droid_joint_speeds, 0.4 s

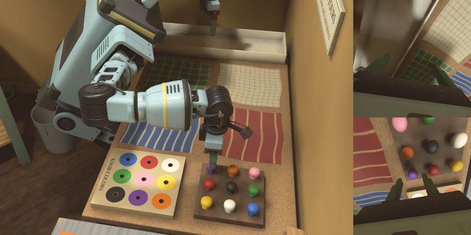R joints 84 114 -47 104 107 -90 14, 323 -609 890, 1 1 -100, -30 -95 -1, 51. L joints 148 19 -85 104 113 -97 87, 431 29 962, 0 0 -100, 0 -100 0, 110. Torso joints 263. Base. Camera 127 -1336 1730, 9 73 -67, 99 -13 -1

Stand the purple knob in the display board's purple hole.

[-0.02, 0.01, -0.27, 0.08, -0.06, 0.28, 0.00, 0.53, 0.00, 0.00, 0.00, 0.00, 0.00, 0.00, 0.00, 0.00, 0.000, 0.000, 0.000, 0.000]
